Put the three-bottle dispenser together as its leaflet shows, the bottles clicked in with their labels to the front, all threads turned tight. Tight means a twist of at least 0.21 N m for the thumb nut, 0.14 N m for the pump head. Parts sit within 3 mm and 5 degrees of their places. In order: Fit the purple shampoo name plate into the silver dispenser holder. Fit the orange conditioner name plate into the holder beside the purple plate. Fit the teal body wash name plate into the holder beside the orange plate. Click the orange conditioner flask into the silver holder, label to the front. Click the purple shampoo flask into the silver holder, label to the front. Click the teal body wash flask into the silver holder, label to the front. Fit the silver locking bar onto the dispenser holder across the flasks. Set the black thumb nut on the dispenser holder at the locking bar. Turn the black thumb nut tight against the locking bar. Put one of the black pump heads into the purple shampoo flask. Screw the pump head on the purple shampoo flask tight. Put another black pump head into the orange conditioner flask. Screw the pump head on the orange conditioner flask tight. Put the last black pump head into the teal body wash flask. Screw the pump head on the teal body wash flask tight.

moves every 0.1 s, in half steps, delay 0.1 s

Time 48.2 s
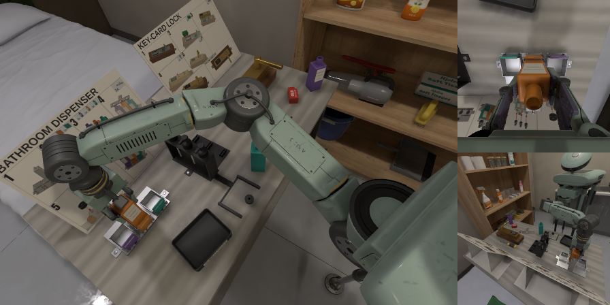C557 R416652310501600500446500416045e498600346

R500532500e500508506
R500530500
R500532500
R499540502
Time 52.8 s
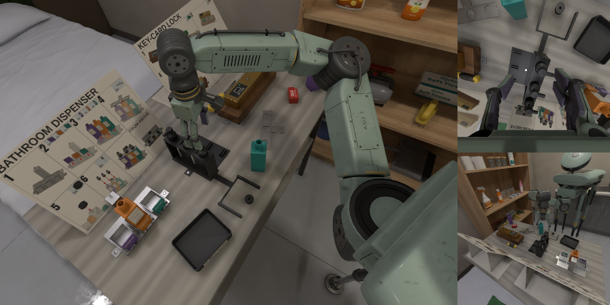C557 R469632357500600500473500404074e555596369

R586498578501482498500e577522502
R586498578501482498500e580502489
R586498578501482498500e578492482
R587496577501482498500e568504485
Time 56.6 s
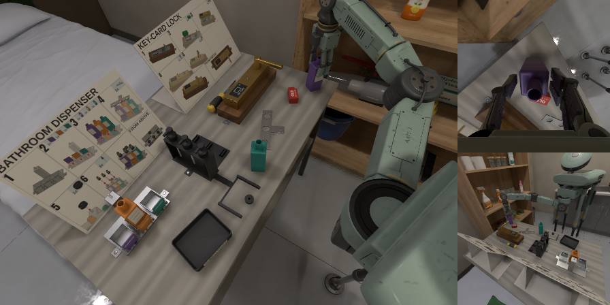C557 R568657446500600500535500406062e599615364

R500510500
hold
hold
R500500500500500500475
hold
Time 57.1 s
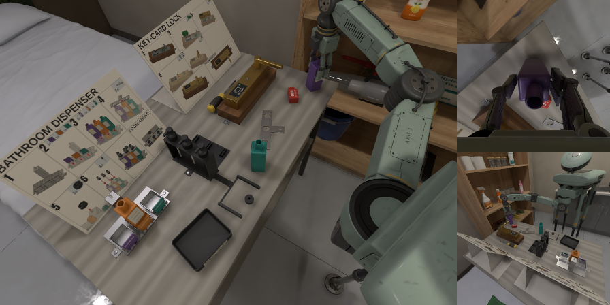C557 R568659446500600500535500406062e600616364

hold
hold
hold
hold
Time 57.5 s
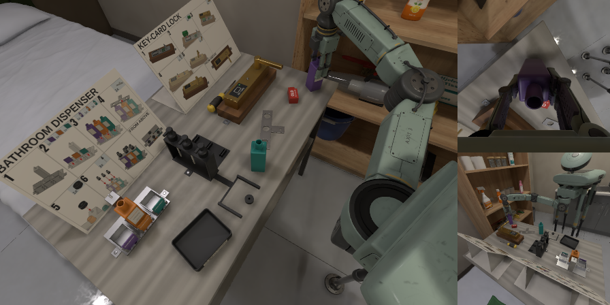C557 R568659446500600500535500406046e600616364

hold
hold
hold
hold
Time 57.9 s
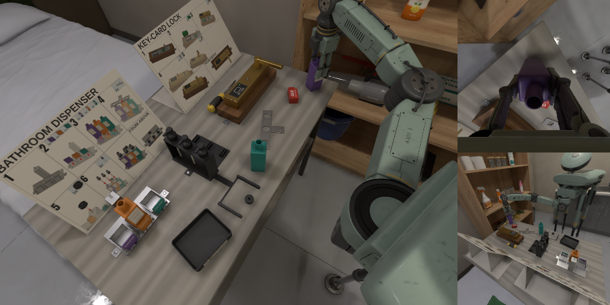C557 R568659446500600500535500406045e600616364

hold
hold
R500488500
R497474497
R488456490500498500500
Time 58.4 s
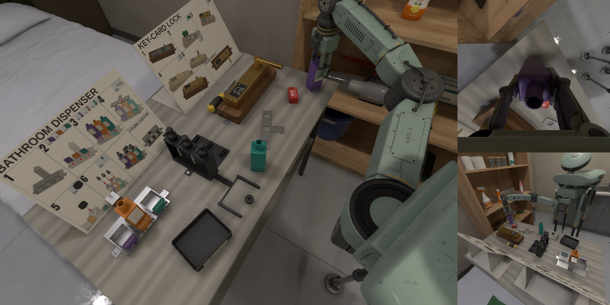C557 R568659446500600500535500406045e600616364

R475442476
R457434458500496500500e505464488
R440438444500494500500e507464485
R428442433500494500500e506470487
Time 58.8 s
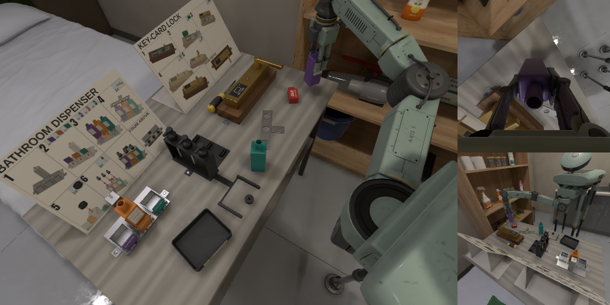C557 R562647441500600500536500407045e600610362

R426452429499494502500e502476491
R425458428497494500500e497480495
R422460425497492500500e490476497
R419464426499492502500e487480500
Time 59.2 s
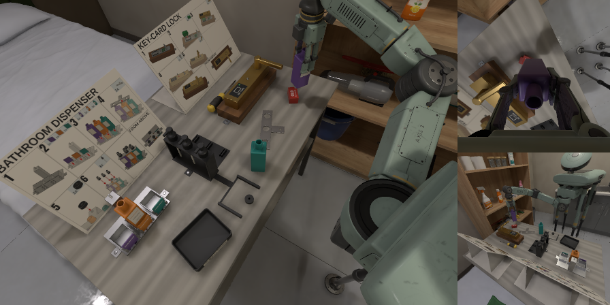C557 R546636426501600501541500409045e601604360

R420468427499492502500e482480503
R420470427497492500500e475478505
R417470424497492500500e469478505
R417470424499490502500e466478505
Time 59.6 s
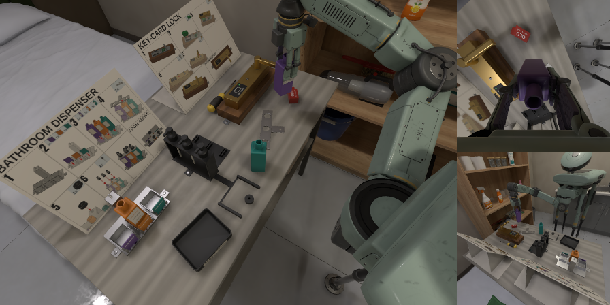C557 R528628409500600500546500411045e597599360

R420472424499490502500e462478507
R419474423500490500500e457476508
R417476424500490500500e449476507
R416476423499490502500e445474506
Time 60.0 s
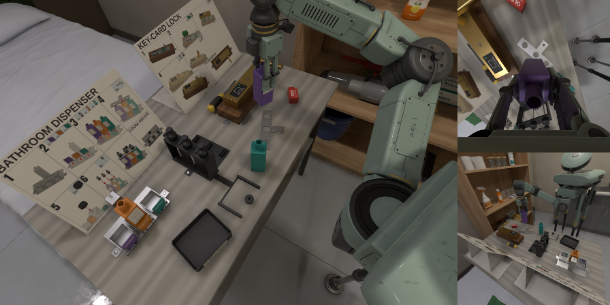C557 R510622393501600501553500415045e588593362

R420476424499492502500e442476506
R419476423499490502500e436474504
R417478424499490502500e432474500
R417478424500490500500e426474497
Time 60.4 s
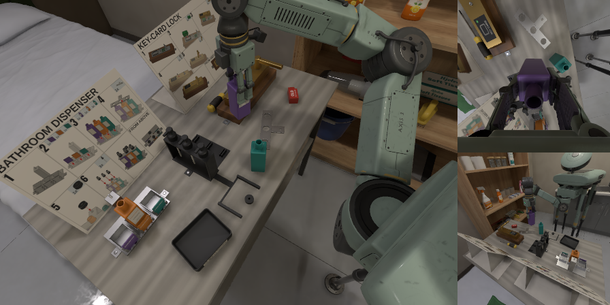C557 R492617376500600500559500419045e575588363

R416480423500490500500e423476495
R417480421499490502500e414496503
R417482421499490502500e407506502
R417484424499490502500e408496490
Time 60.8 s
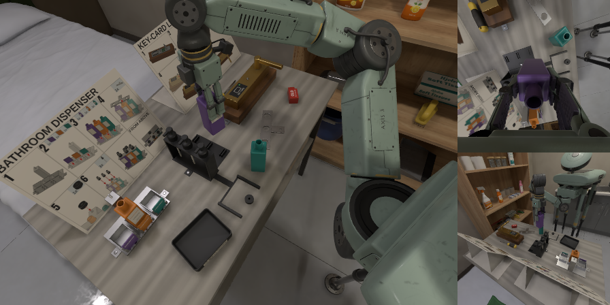C557 R474612359501600500565500424045e558583362

R416484423500490500500e410484476
R419486423502490501500e414484471
R417488421500490503500e400506475
R417490421499490502500
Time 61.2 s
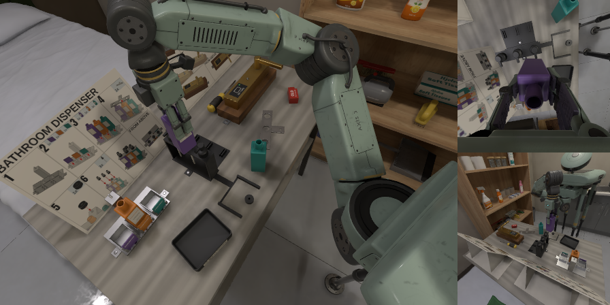C557 R456609342501600500570500429045e537581358

R416494423500490500500
R416498423502490501500
R417502421500492503500e417498443
R419508426500492503500e424500438
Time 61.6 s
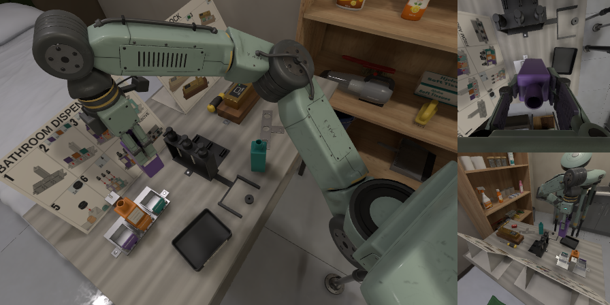C557 R437607324501600500576499435045e515583349

R417512424500492503500e421506432
R420524427499492502500e425514434
R424538429500492503500e433522437
R434560441500492503500e445532456
